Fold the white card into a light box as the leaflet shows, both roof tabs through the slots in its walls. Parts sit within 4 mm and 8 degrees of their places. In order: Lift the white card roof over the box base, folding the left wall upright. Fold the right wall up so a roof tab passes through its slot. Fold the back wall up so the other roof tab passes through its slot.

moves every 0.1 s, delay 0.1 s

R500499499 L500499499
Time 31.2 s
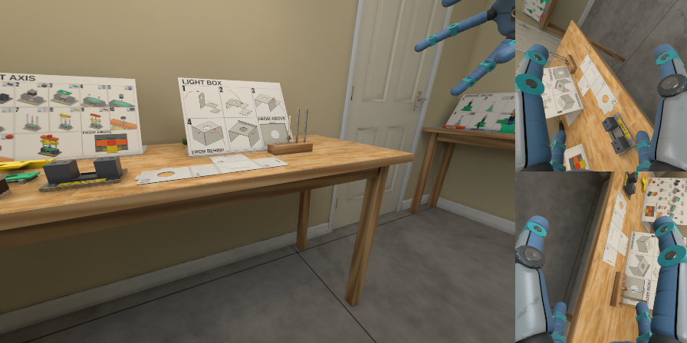C518 R572478339419557515496469595126t500427623i572500623m500572623r428500623e627495278 L404461302578551536532517407126t500573623i573500623m500427623r427500623e354491239 E491518

R500496499 L500496499
R500488499e501489498 L500488499e501492501
R500479499e501479497 L500480498e502483500
R501474498501500500500e501474497 L501474498e502478500
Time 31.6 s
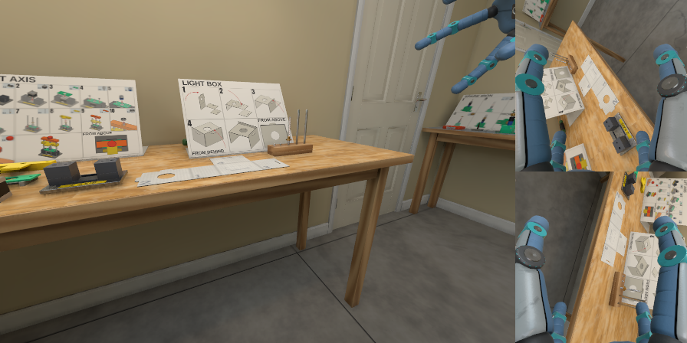C518 R572477339419557515497469595126t500427623i572500623m500572623r428500623e627496278 L404461302578551536532517407126t500573623i573500623m500427623r427500623e354492239 E491518

R500473498e501474498 L500473499e502476501
R500474500e501474499 L500474500e501476501
R500478500e500477499 L500478500e501480500
R500482500e500480498 L500482499e501482498
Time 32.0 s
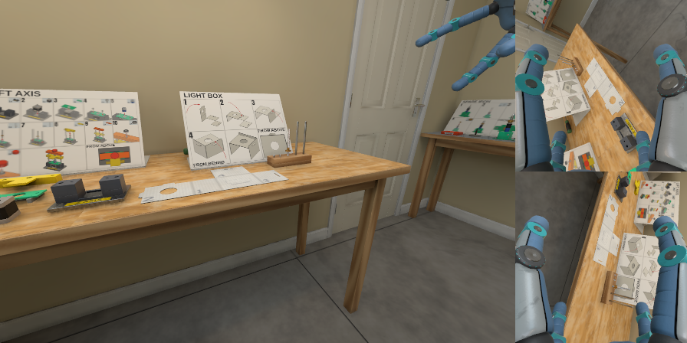C518 R572476339419557516496469595126t500427623i572500623m500572623r428500623e628493277 L404460302578551536532517407126t500573623i573500623m500427623r427500623e355490240 E491518

R500488500e500484497 L500488500e501487497
Re501493497
R500499499499500500500
hold
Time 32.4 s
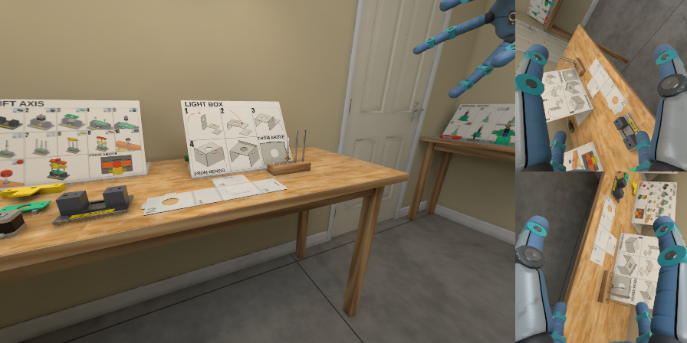C518 R572479339419557516497469595126t500427623i572500623m500572623r428500623e628494276 L404463302578551536532517407126t500573623i573500623m500427623r427500623e355492239 E491518

hold
hold
B501500500
B508500500
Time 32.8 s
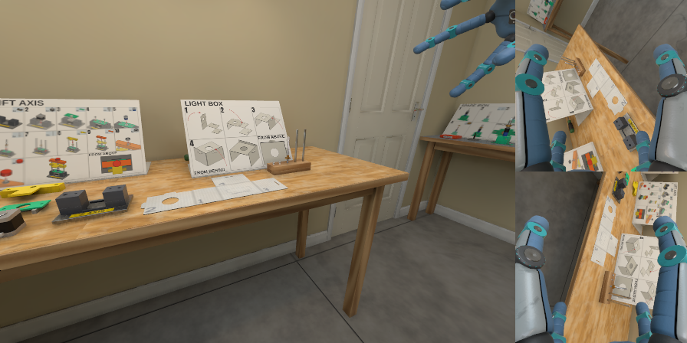C518 R572478339419557515496470595126t500427623i572500623m500572623r428500623e628493277 L404462302578551536532517407126t500573623i573500623m500427623r427500623e355492240 E491518

B520500500
R500500503500500500500 B531500500
B541500500
B550500501
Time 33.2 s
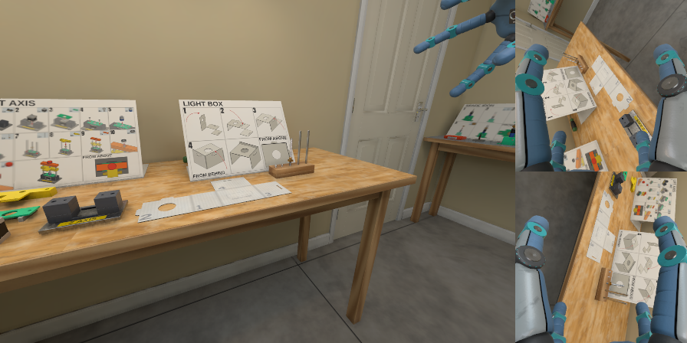C518 R572478339419557515497469595126t500427623i572500623m500572623r428500623e628493274 L404462302578551536532517407126t500573623i573500623m500427623r427500623e356492237 E491518

B557500501
B562500501
B564500501
B563500501
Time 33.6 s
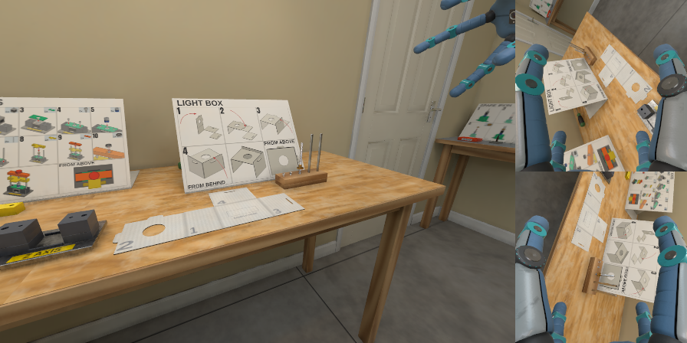C518 R572479339419557515497469595126t500427623i572500623m500572623r428500623e628493276 L404462302578551536532517407126t500573623i573500623m500427623r427500623e355492239 E491518

R500498498 B560500502
B555500502
B547500501
B537500501
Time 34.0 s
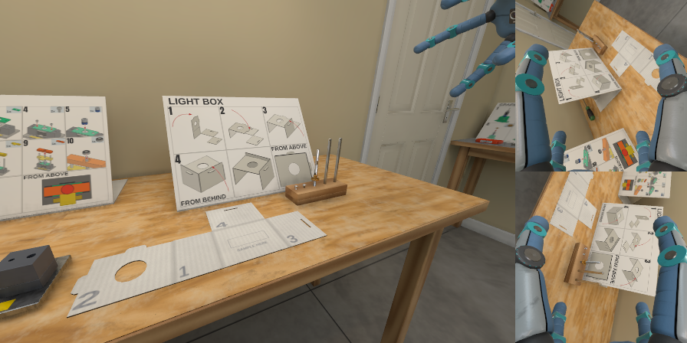C518 R572479339419557515496470595126t500427623i572500623m500572623r428500623e628493273 L404462302578551536532516407126t500573623i573500623m500427623r427500623e356492236 E491518

B525501500
B513501500
hold
hold
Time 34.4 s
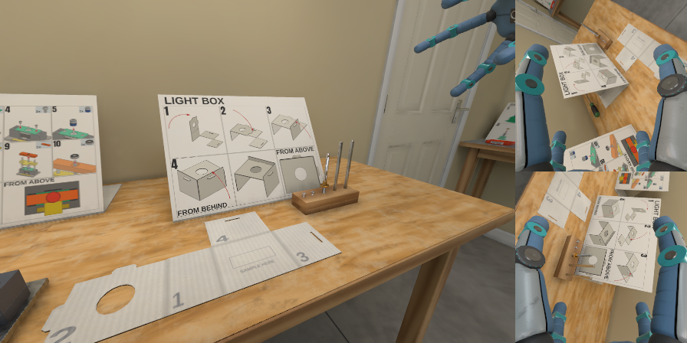C518 R572478339419557515496469595126t500427623i572500623m500572623r428500623e628493276 L404462302578551536532517407126t500573623i573500623m500427623r427500623e355492239 E491518

hold
hold
hold
hold
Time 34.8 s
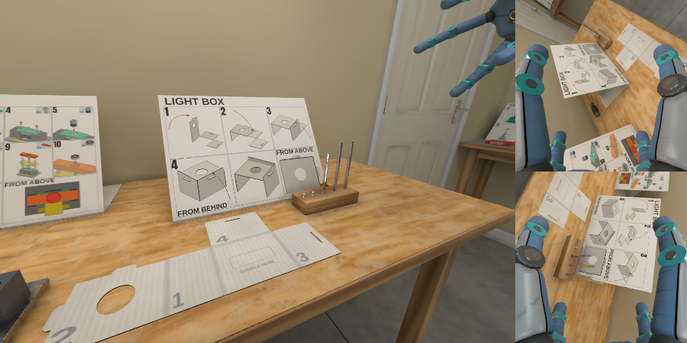C518 R572478339419557515497469595126t500427623i572500623m500572623r428500623e628493276 L404462302578551536532517407126t500573623i573500623m500427623r427500623e355492239 E491518

B500500500 E502503
E512518
E527540
E537554
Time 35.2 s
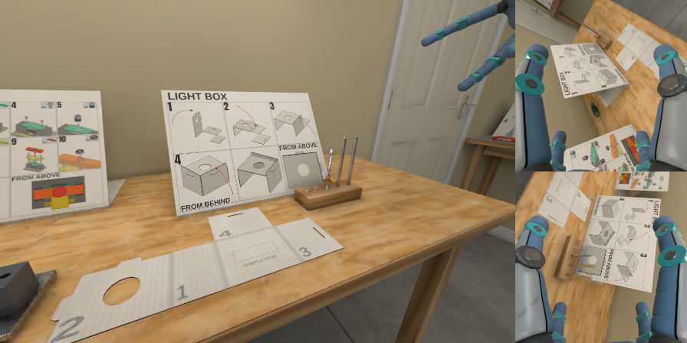C522 R577477336420557519501469595126t500427623i572500623m500572623r428500623e630492271 L408461306580551533528517405126t500573623i573500623m500427623r427500623e356491246 E493522

E533548
hold
hold
hold
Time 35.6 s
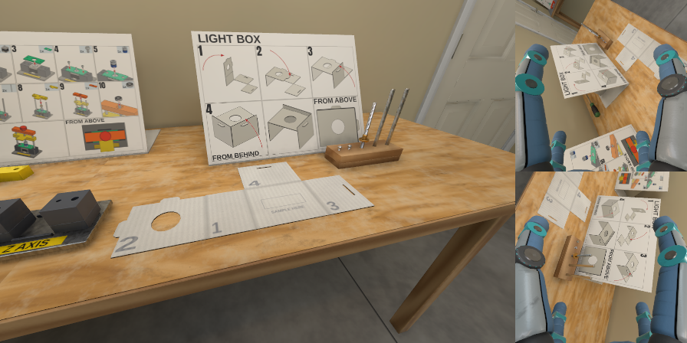C531 R588474327423557528511469595126t500427623i572500623m500572623r428500623e633489256 L417458316583551524517517403126t500573623i573500623m500427623r427500623e359487262 E500531

hold
hold
hold
hold
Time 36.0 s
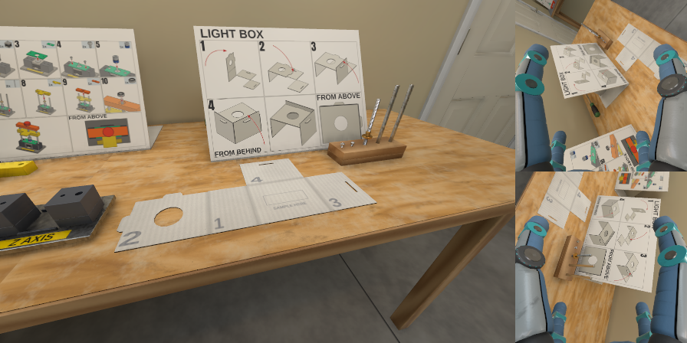C532 R589474327423557528512469594126t500427623i572500623m500572623r428500623e633489256 L417458317583551523517517403126t500573623i573500623m500427623r427500623e359487262 E500532

R494502500495505501500t500508500i492500500m500492500r508500500 L504503499499500501500t500492500i491500500m500509500r509500500
R487506502489511501500t500512500i488500500m500488500r512500500 L509508499t500488500i488500500m500512500r512500500
R480511504487513501500t500511500i489500500m500489500r511500500 L514514499498499501500t500489500i489500500m500511500r511500500
R474515505487513502500t500509499i490500499m500490499r510500499 L518519500498499502500t500491499i490500499m500510499r510500499
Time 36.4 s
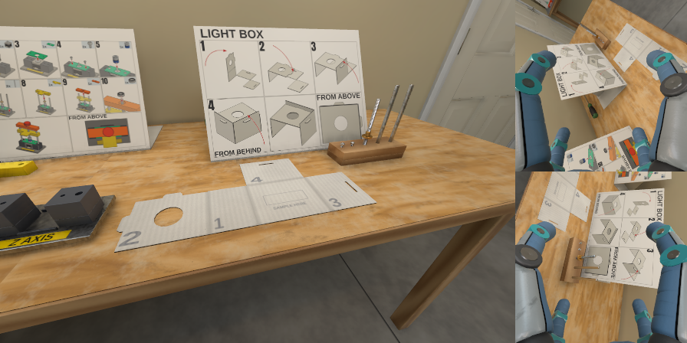C532 R585476328425559530522480595113t500437624i563500624m500563624r437500624e634489256 L420460316582552523517515403113t500563623i563500624m500437624r437500624e359488263 E500532

R470517506488513502500t500506500i490500500m500490500r510500500 L522522499498499502500t500494500i496500500m500504500r504500500
R468518507488513501500t500505500i489500500m500489500r511500500 L523524499498499501500t500495500i496500500m500504500r504500500
R468518507487513501500t500505500i488500500m500488500r512500500 L523525499498500501500t500503501i495500501m500506501r506500501
R468519506487513502500t500506500i489500500m500489500r511500500 L523525499499500502500t500494501i480500500m500520500r520500500
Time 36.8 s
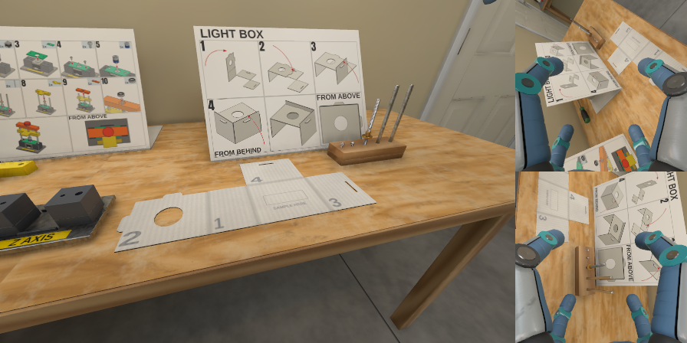C532 R570486332431565533543501590091t500445623i550500623m500550623r450500623e632490259 L431473316580555522518512402099t500556624i556500623m500444623r444500623e361495262 E500532

R469519506488513502500t500508500i489500500m500489500r511500500 L523525500499499502500t500498500i498500500m500501500r501500500
R469519506488513502500t500508500i488500500m500488500r512500500 L523525499498499501500t500494500i494500500m500506500r506500500
R469520507487513501500t500509500i488500500m500488500r512500500 L522526499498499501500t500501499i508500499m500492499r492500499
R469520507487513501500t500508500i489500500m500489500r511500500 L522526499498499502500
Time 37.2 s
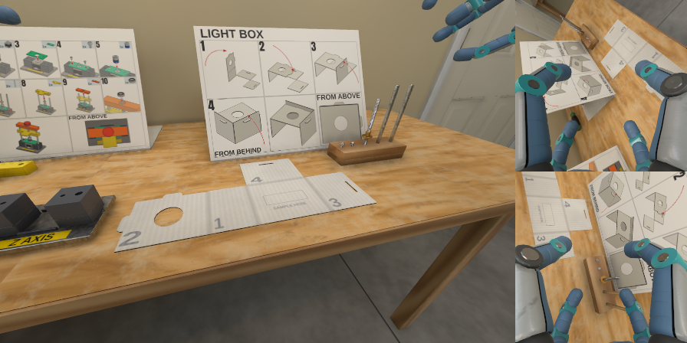C532 R556495335436569533560518578068t500455623i536500624m500536624r464500624e627492265 L441485316579558521519510402088t500553624i548500624m500452624r452500624e364501263 E500532

R470520506488513502500t500511500i494500500m500494500r506500500 L521526499498500502500
R471521506488513502500t500512500i496500500m500496500r504500500 L521526499498500501500
R470521506487513501500t500502500i495500499m500495499r505500499 L521527499498499501500
R471522506487513501500t500509498i484500495m500484495r516500495e478512518 L520527500498499501500m500499500r499500500
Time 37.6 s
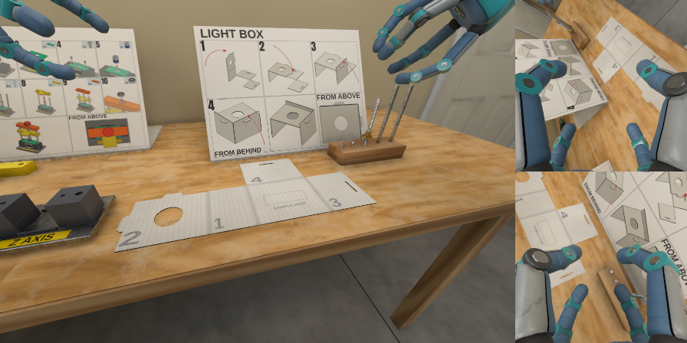C532 R543505338441574531573533560050t500466623i529500623m500529623r471500623e620495273 L450497316577560520520508402095t500555623i553500623m500447623r447500623e367506264 E500532

R472523506488513502500t500502499i498500499m500498499r502500499 L520527499498500502500
R472523506488513502500t500510498i492500497m500492497r508500497 L520528499499499502500
R472524506487513501500t500501501i508500502m500508502r492500502 L518528499499499502500
R473525506487513501500 L517529499498499501500
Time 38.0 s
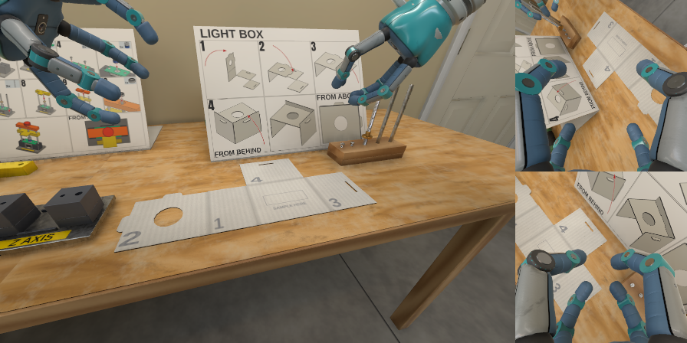C532 R531516341445579528582544537036t500473622i522500621m500522621r478500621e610500280 L459510316575563519520506402095t500554623i554500623m500446623r446500623e372512264 E500532

R475526506488513501500 L517530500498499501500
R476527505488513502500 L516530500498500502500
R478528504488513502500 L514530499498500502500e512516497
R480530504487513501500 L511531499498499501500e511517494
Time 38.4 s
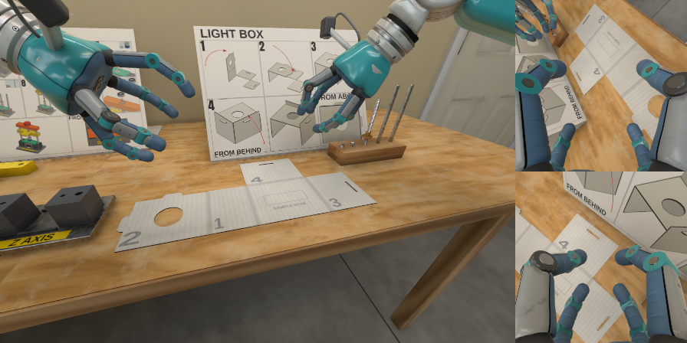C532 R521527343448582524585550514045t500471623i529500623m500529623r471500623e602504284 L465522316574565518521503402095t500554623i554500623m500446623r446500623e375517264 E500532

R485530503487513501500 L509529499498499501500e508514494
R489528503488513501500 L506526499499499502500e507510495
R494522501488513501500 L503519500499499502500
R497514500489512502500 L502512499498500501500
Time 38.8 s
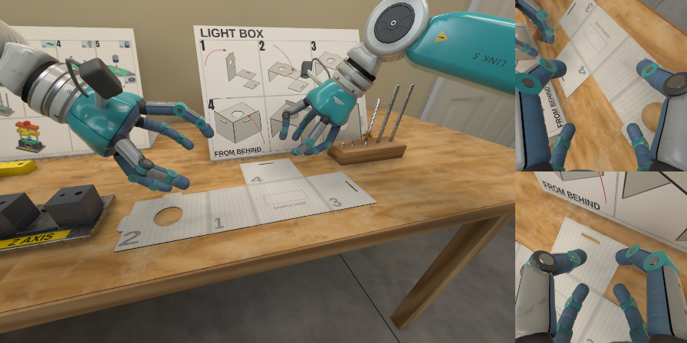C532 R515541345450585518584552487045t500471623i529500623m500529623r471500623e593509286 L468535316572567517522501402095t500554623i554500623m500446623r446500623e379523261 E500532

R499506499493508501500 L500506499499500501500
hold
hold
L500498499
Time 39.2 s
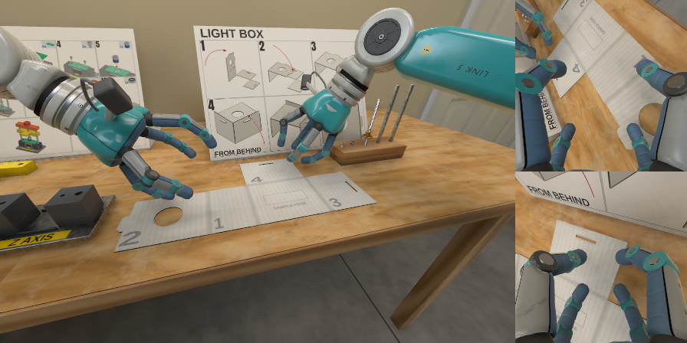C532 R515544345451586515582551474045t500471623i529500623m500529623r471500623e590510286 L468538316571568516522500402095t500554623i554500623m500446623r446500623e380524261 E500532

hold
L500497499
R501497499 L500496499
hold
hold
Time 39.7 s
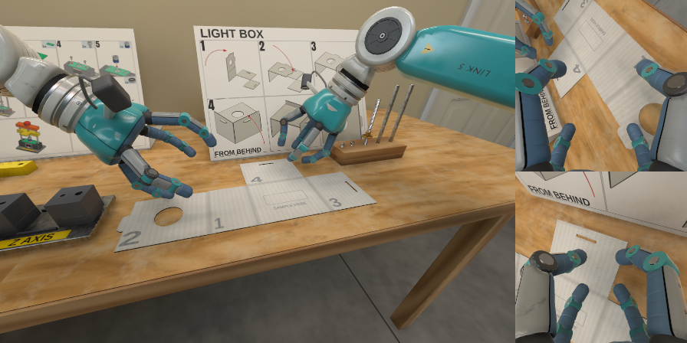C532 R515543345451586515582551475045t500471623i529500623m500529623r471500623e591510286 L468537316571568516522500402095t500554623i554500623m500446623r446500623e380524261 E500532

hold
R501505494500499500500 L500505492500499500500
R503510488500498500500 L501510486
R503511488 L501510486
R502509492 L501508491
